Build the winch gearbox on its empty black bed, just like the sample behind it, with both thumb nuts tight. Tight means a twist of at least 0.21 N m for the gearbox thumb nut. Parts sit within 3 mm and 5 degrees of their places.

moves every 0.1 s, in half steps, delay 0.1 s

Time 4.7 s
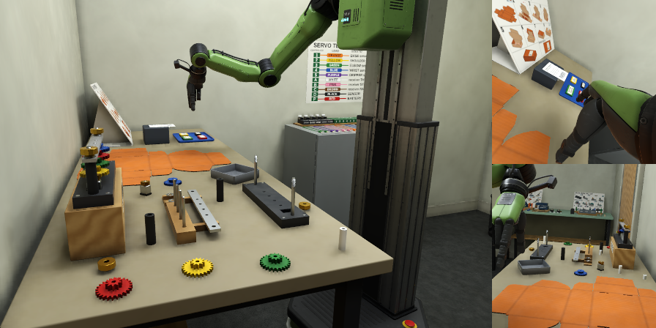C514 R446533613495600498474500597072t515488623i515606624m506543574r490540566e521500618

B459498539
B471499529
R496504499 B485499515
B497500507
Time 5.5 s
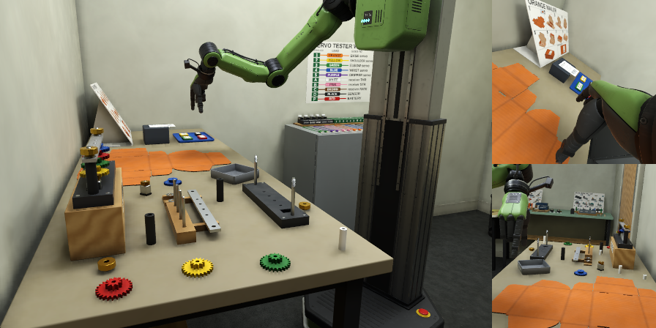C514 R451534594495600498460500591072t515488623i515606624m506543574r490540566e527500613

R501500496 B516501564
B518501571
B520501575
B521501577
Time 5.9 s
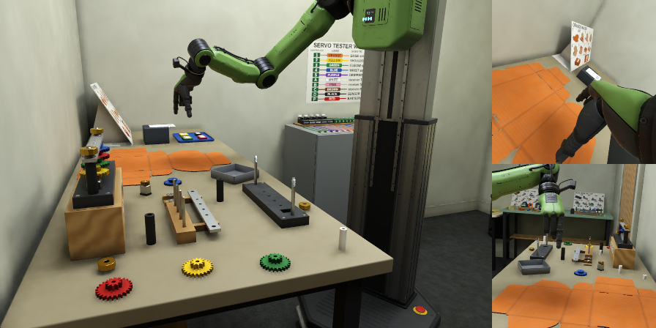C514 R444534557496600497443500582072t515488623i515606624m506543574r490540566e515501591

R502498499 B520501578
B519501576
B518501570
B516501562
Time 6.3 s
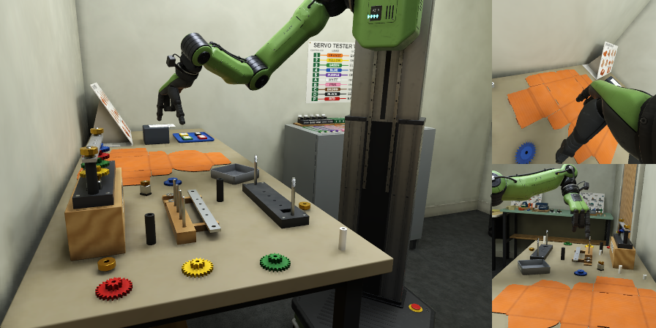C514 R444534512497600496427500568072t515488623i515606624m506543574r490540566e506500561

B513501551
B510500538
B507500525
R499498503
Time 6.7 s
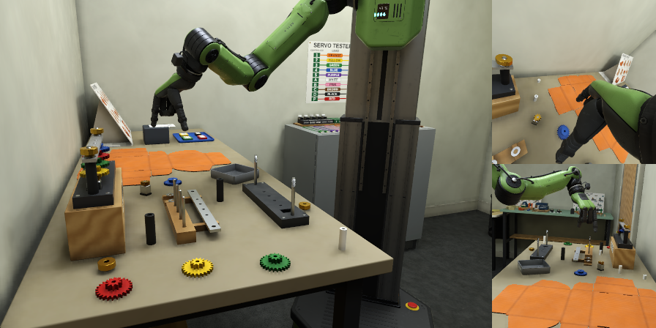C514 R449534484497600496418500557072t515488623i515606624m506543574r490540566e504500539

R499500504
R499500504
hold
hold
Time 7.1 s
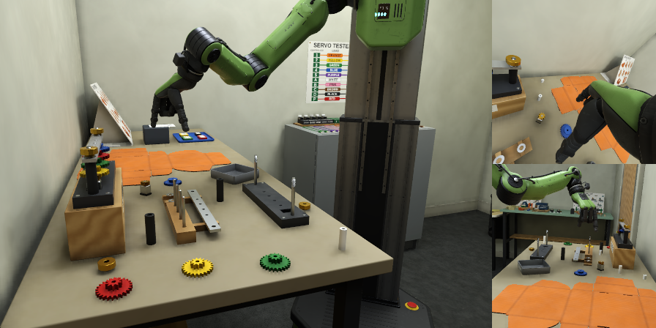C514 R450534483497600496417500556072t515488623i515606624m506543574r490540566e504500537

hold
hold
hold
R500502500
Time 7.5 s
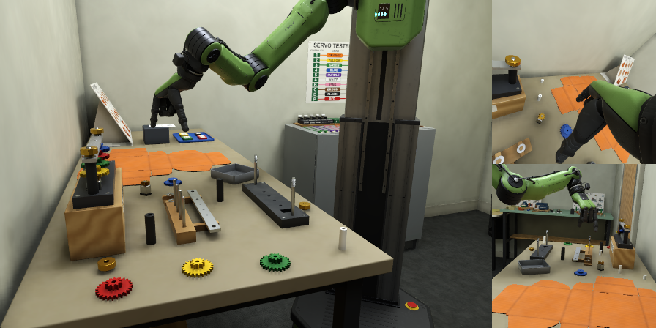C514 R449534483497600496417500556072t515488623i515606624m506543574r490540566e504500537

R500514500e500514500
R500530500e500530500
R500544500e501542502
R500550500e503544501
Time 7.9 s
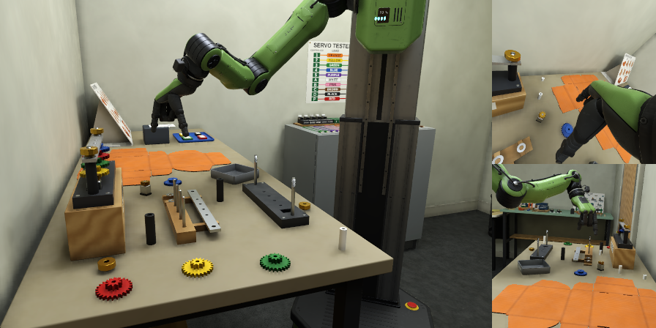C514 R449538483497600496417500556072t515488623i515606624m506543574r490540566e504503537

R502546499e503544501
R502544499e500544500
R500544500e500544500
R500544500e500544500
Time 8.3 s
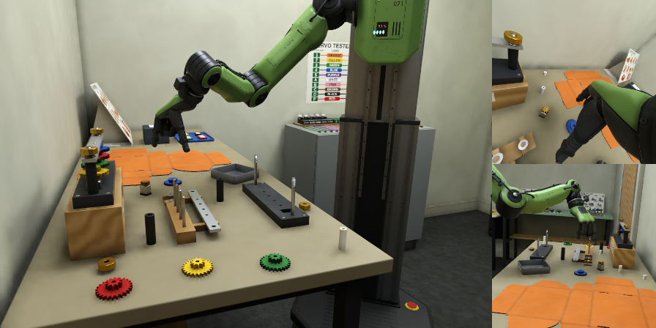C514 R450548483497600496417500556072t515488623i515606624m506543574r490540566e504513537

R500542500e500544500
R500538500e497542499
R500528500e497538497
Re497520499
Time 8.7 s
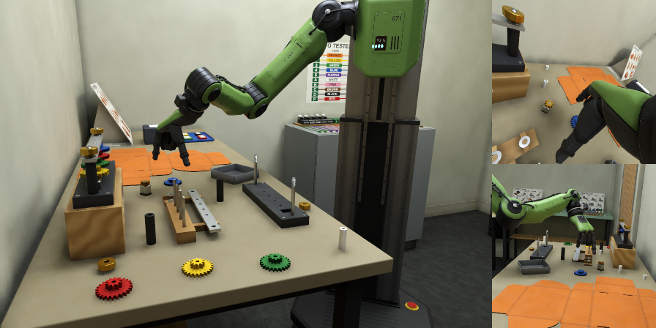C514 R449557483497600496417500556072t515488623i515606624m506543574r490540566e504522537

hold
hold
hold
hold
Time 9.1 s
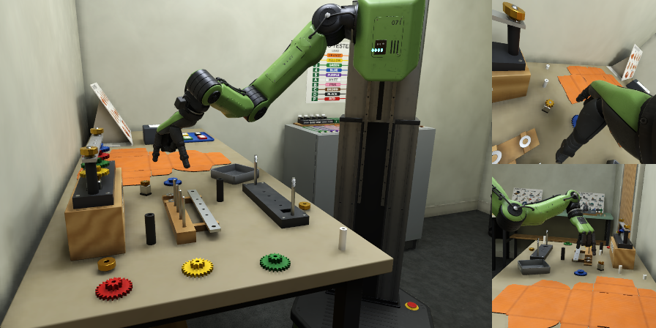C514 R449558483497600496417500556072t515488623i515606624m506543574r490540566e504524537

R485506493500494500500t500504501i500496501
R469512485500486500500t500512501i500489501
R454514478500480500500i500488501
R450516477500478500500t500513500i500487500
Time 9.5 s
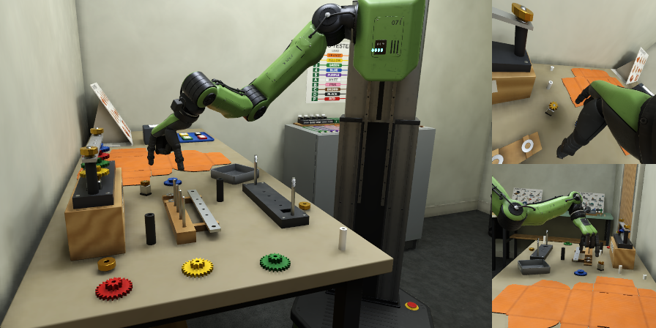C514 R445559481498600496414500551059t515496624i515597625m506543574r490540566e503524536

R454516478498480501500t500512500i500487500
R464512483498484501500t500513500i500487500
R480506490t500513500i500487500
Rt500512500i500490500
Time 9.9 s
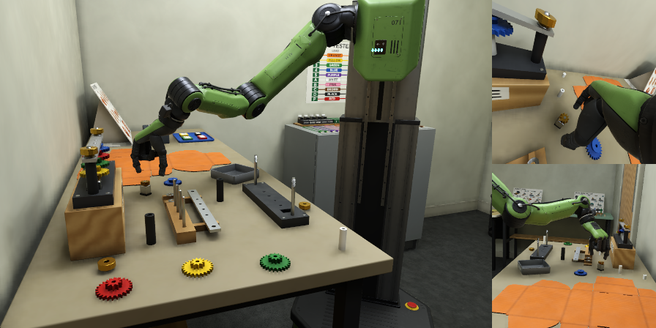C514 R436562477499600496408500539036t515511624i515581625m506543574r490540566e502521532

Ri500495500
Rt500501500i500497500
Rt500502500
R498500501500498500500t501509498i501489498m500500499r500500499
R493508498500496500500t500503500i500497500m500501500
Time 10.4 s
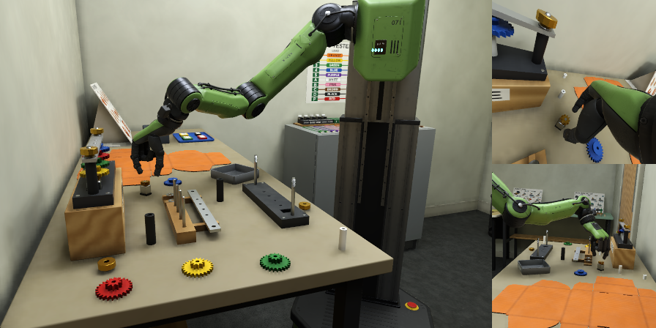C514 R436562477498600495408500539023t515520624i516573625m506543574r490540566e502521531

R486520496500492500500t499499500i499502500m500500501r500501500
R489532498500490500500t499496501m500500501r500500501
R494538500501490502500
R500536500499490503500
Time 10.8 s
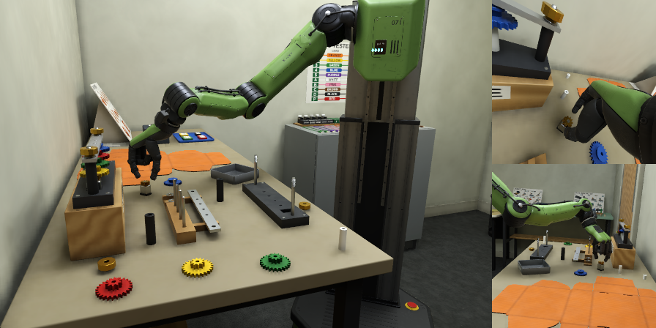C514 R434566477499600496406500534020t515522624i515571625m506543574r490540566e502521531

R500528500498492501500
R500516500500496500500
hold
hold
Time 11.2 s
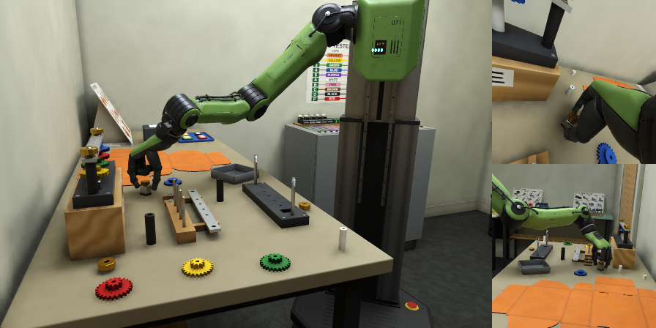C514 R434572477498600495404500529021t515521624i515572625m506543574r490540566e503523532

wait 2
Rt500504500i500498500
Rt500506500i500497500
Rt500506500i500497501
Rt500505500i500497500
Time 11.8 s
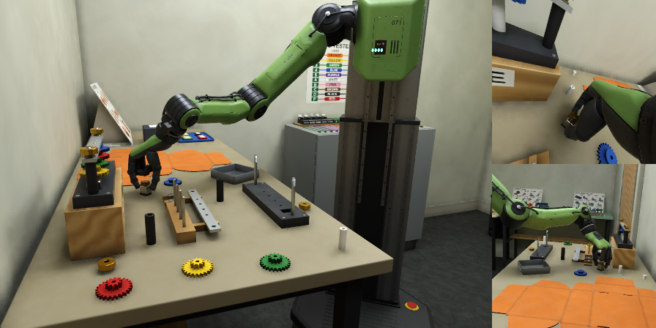C514 R434572476498600495404500529016t515525624i515570625m506543574r490540566e503523532

Rt500505500i500495500
Rt500504500i500494500
Rt500504500
Rt500503499i500497499r500500499
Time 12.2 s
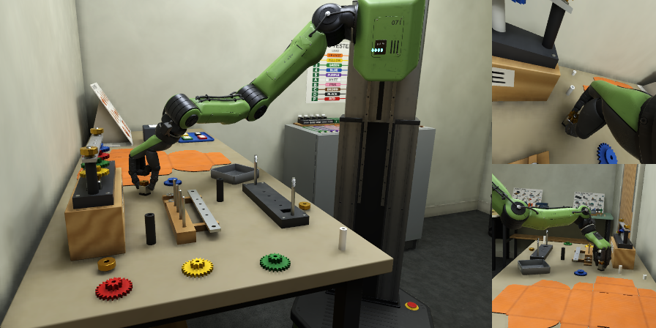C514 R434572477498600495404500529010t515529625i515567626m506543574r490540566e503523532

Rt501508497i501492497m500500498r500500498
Rt501513496i502487496m500500497r500500497
Rt501514496m500500497r500500497
Rt501514496i502487496m500500497r500500497
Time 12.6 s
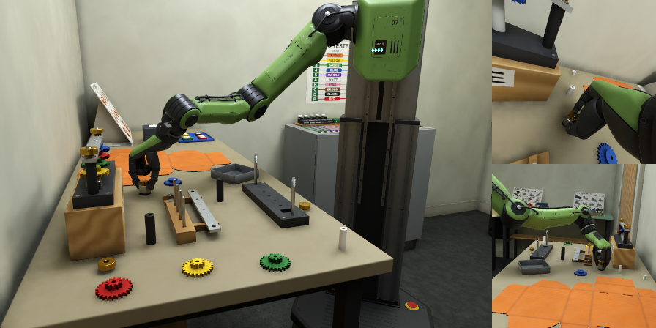C514 R434572477498600495404500529009t515531624i516565625m506543572r490540564e503523532

Rm500500497r500500497
Rm500500497r500500497
Rt502514496m500500497r500501497
R502498499
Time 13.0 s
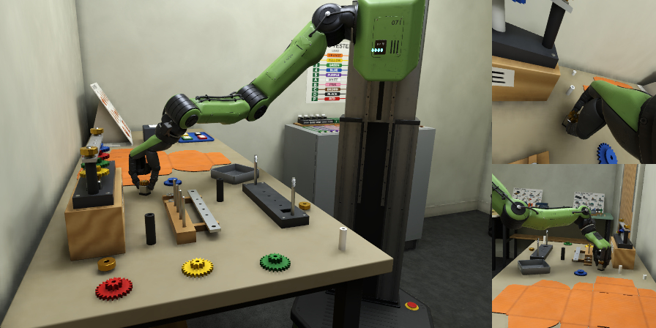C514 R434572477498600495404500529008t514531624i516565625m506544568r490540560e503523532

R504482501500504500500m500500497r500501497
R511464500501506502500
R523450500503508501500m500500497r500501498
R539446503503506501500
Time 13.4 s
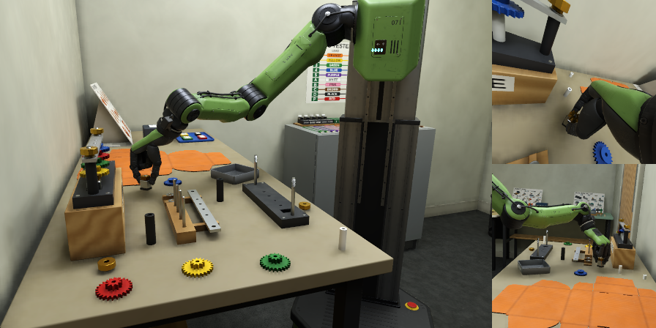C514 R435567477497600495405499532008t514531624i516565625m506544565r490541557e503523532

R543454502503504501500
R539466503m500501499r500501499
R523482500502502499500
hold
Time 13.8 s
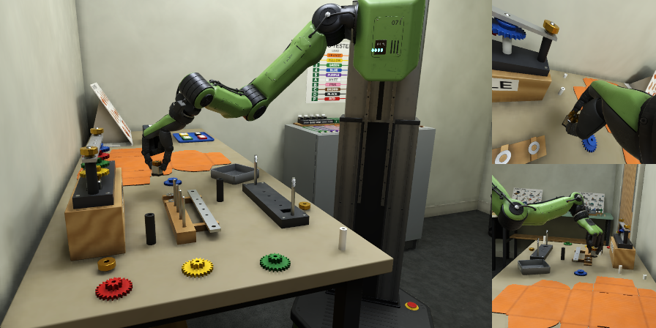C514 R443558477496600497406498534009t514531624i516565625m506544563r490543556e503523535

hold
hold
hold
B498500506
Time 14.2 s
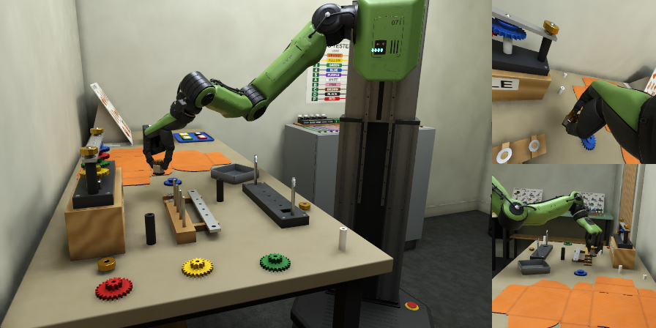C514 R443558477497600497406498535009t514531624i516565625m506545563r490543555e503523535

B494500519
R502498499 B488500534
R504496499t503514496 B484499546
B480499556
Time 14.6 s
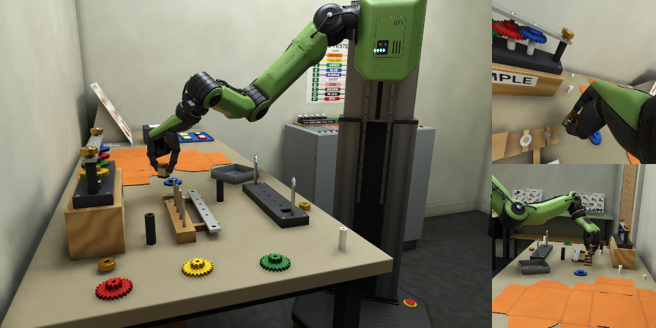C514 R450559469497600497404498528009t514531624i516565625m506545563r490543555e505523532

R502498499 B477499565
R502500499500500500500 B475498571
B474498575
B474498574
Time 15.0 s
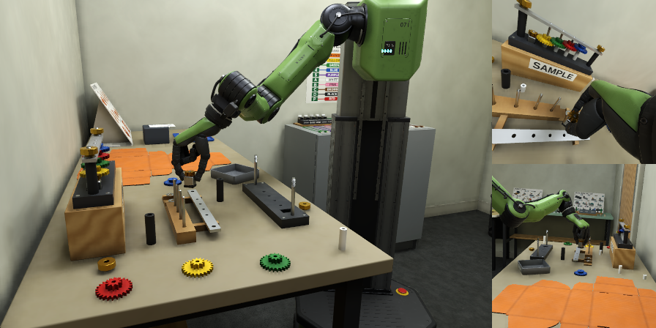C514 R472558448498600496400499508009t515531624i516565625m506545563r490543555e512523521

B475498570
B478499564
B481499556
B484499547
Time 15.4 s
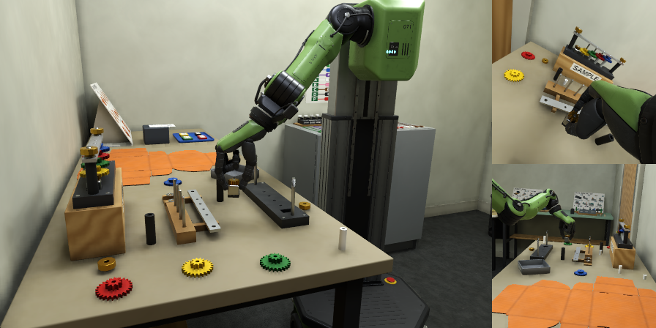C514 R496558433499600496401498488009t515531624i516565625m506545563r490543555e522523512

R499500498 B489499535
B494500519
R497500499
R497502499
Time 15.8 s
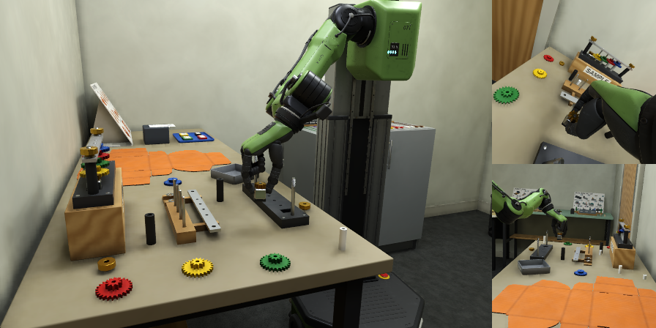C514 R508558427499600496402498480009t515531624i516565625m506545563r490543555e528523508

hold
hold
hold
hold
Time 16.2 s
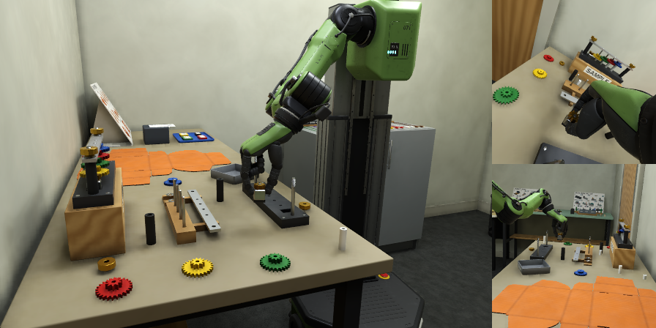C514 R507558427499600496402498480009t515531624i516565625m506545563r490543555e527523508

hold
R503476503500504500500
R511452507500508500500
R529438515
R545444527502500499500
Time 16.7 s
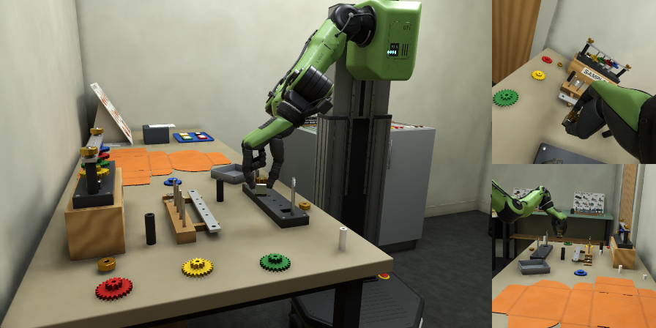C514 R509554428499600496402498483009t515531624i516565625m506545563r490543555e527522507

R557480535503488501500
R559526536503478501500
R546562528502472499500
R531576517502470499500
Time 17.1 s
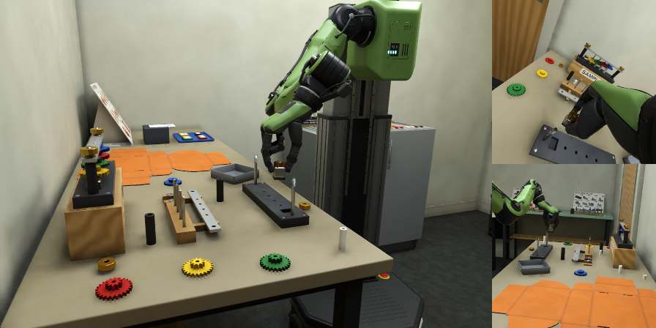C514 R519549434499600496403498476009t515531624i516565625m506545563r490543555e528525511

R515572507502474499500
R510558503500482500500
R504532501500490500500
hold
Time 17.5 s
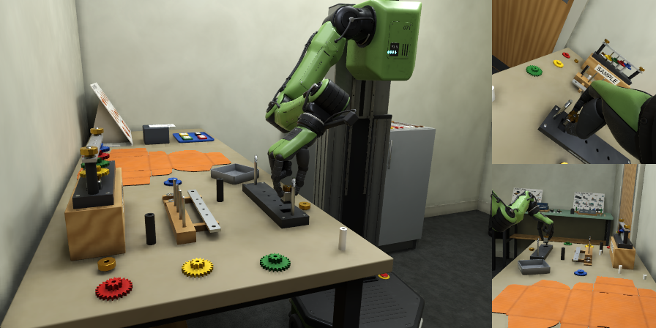C514 R523564437499600497409498458009t515531624i516565625m506545563r490543555e528531520

hold
hold
R500502500495506498500
R498504501490510497500
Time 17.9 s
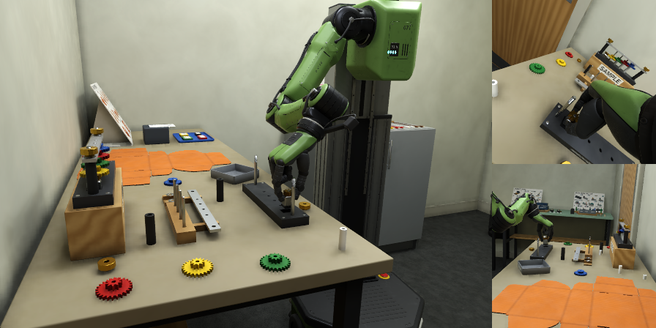C514 R524565437500600497410498457009t515531624i516565625m506545563r490543555e528531520

R498504501493508498500
R500500500
hold
R502498499500500500500
R500500500
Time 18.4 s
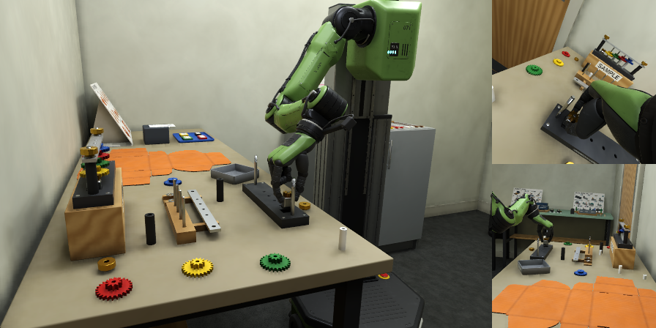C514 R523566436501600493408498461009t515531624i516565625m506545563r490543555e528531521

R500506500500498500500
R501512502500496500500
R501510502
hold
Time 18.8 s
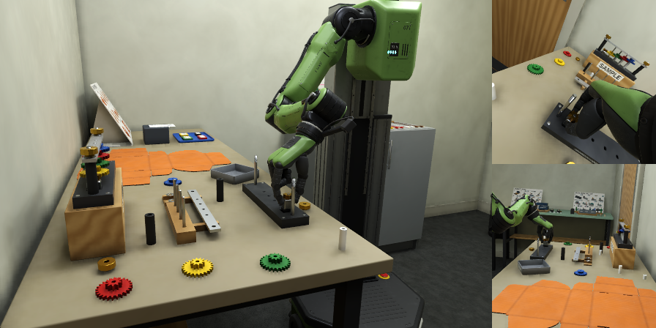C514 R523567437501600493408498460009t515531624i516565625m506545563r490543555e528531522

hold
hold
R500504500
R500506500500498500500
R501510502
